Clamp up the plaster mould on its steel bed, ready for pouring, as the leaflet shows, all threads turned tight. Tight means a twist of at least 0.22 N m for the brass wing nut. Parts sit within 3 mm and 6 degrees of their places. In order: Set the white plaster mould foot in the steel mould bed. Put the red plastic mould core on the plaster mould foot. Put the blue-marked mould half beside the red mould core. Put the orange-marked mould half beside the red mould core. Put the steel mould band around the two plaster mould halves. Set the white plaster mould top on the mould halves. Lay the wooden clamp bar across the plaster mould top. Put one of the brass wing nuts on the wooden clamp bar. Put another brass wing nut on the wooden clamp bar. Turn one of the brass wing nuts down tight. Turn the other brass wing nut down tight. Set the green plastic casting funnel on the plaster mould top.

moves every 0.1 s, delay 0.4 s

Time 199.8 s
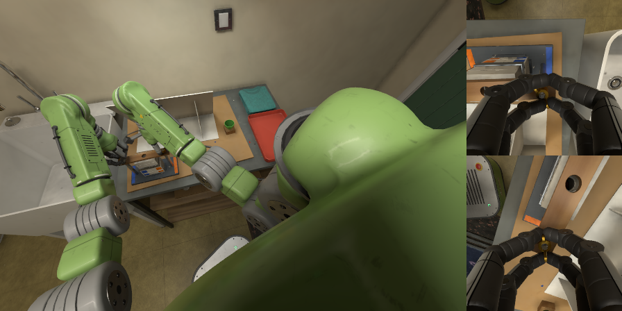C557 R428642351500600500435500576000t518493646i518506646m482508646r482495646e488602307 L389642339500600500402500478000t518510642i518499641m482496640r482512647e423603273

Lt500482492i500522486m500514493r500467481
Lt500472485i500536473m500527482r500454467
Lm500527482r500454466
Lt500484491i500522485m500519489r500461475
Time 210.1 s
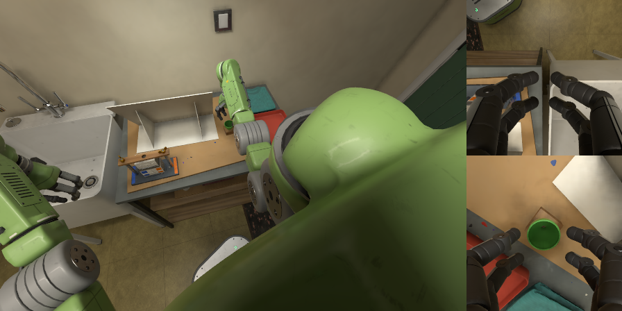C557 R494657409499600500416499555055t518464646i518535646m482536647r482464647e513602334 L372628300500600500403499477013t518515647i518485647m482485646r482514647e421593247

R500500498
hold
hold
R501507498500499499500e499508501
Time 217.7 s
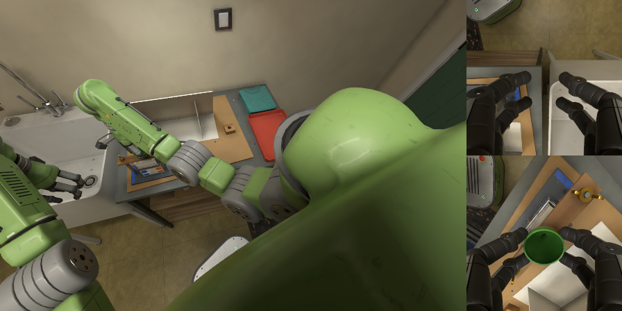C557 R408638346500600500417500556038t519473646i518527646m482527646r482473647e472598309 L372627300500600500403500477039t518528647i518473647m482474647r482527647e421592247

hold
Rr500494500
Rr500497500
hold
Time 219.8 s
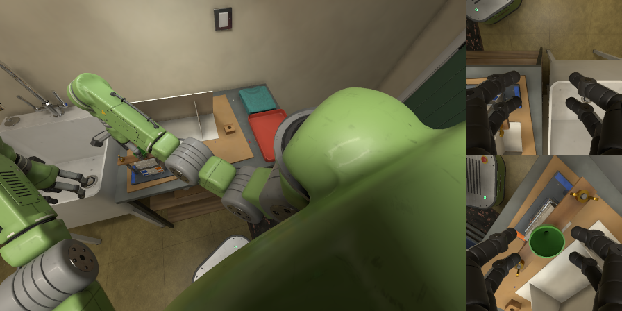C557 R409631344500600500417500556065t519459646i518541646m482541646r482459647e473594308 L372627300500600499403500477059t518538647i518463647m482462647r482537647e421592247

R511499457
R507499473
hold
hold
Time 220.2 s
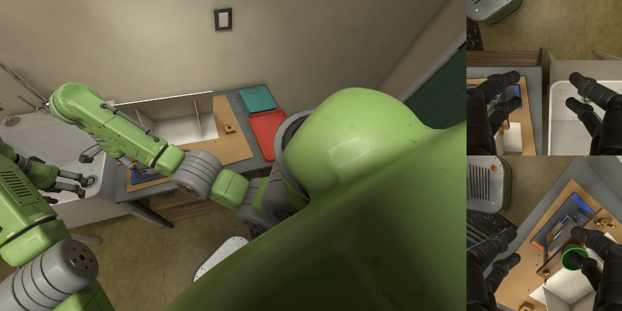C557 R413627324499600500417499556065t519459646i518541646m482541646r482459647e480593297 L372627300500600499403500477059t518538647i518463647m482462647r482537647e421592247

R501500500
hold
hold
hold
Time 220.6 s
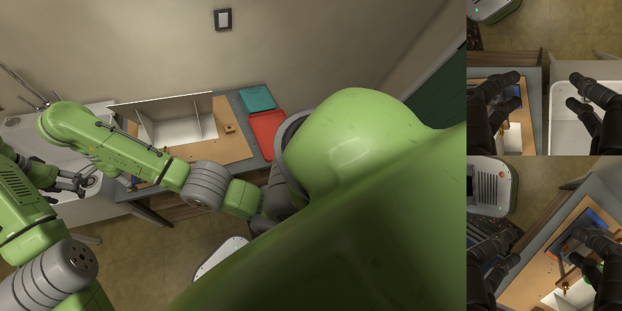C557 R416627312500600500417500556065t519459646i518541646m482541646r482459647e485592291 L372627300500600500403500477059t518538647i518463647m482462647r482537647e421592247

L503499500
hold
R501499500 L502499500
hold
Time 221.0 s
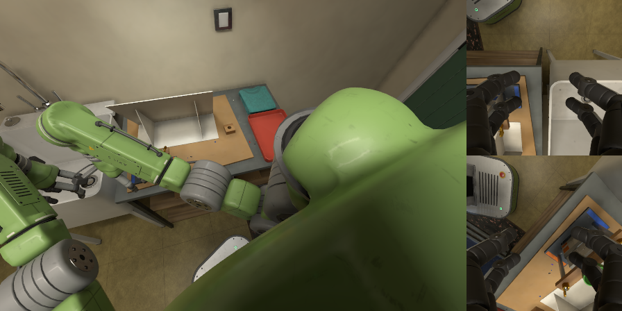C557 R416627312500600500417500556065t519459646i518541646m482541646r482459647e485592291 L372627300500600500403500477059t518538647i518463647m482462647r482537647e421592247

hold
hold
hold
hold
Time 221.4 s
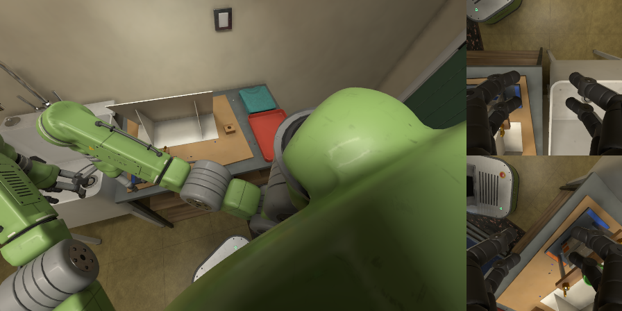C557 R416627312500600500417500556065t519459646i518541646m482541646r482459647e485592291 L372627300500600500403500477059t518538647i518463647m482462647r482537647e421592247

hold
hold
hold
hold
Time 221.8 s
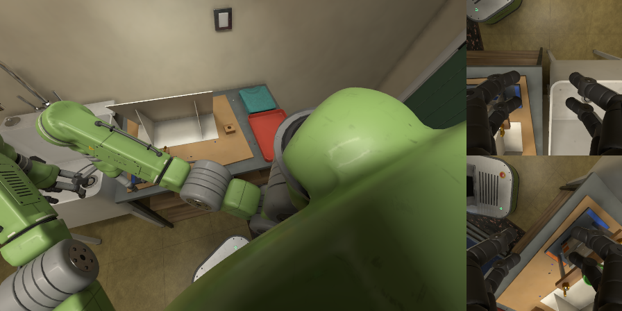C557 R416627312500600500417500556065t519459646i518541646m482541646r482459647e485592291 L372627300500600500403500477059t518538647i518463647m482462647r482537647e421592247

hold
hold
hold
hold
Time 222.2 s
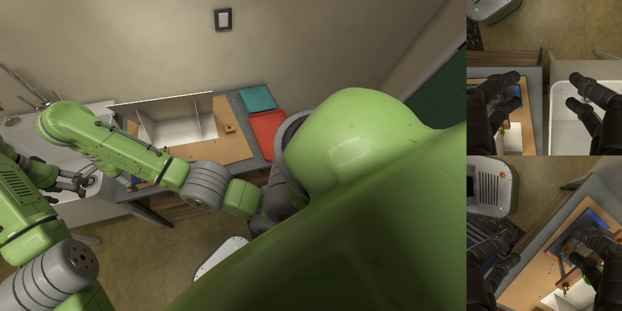C557 R416627312500600500417500556065t519459646i518541646m482541646r482459647e485592291 L372627300500600500403500477059t518538647i518463647m482462647r482537647e421592247

done
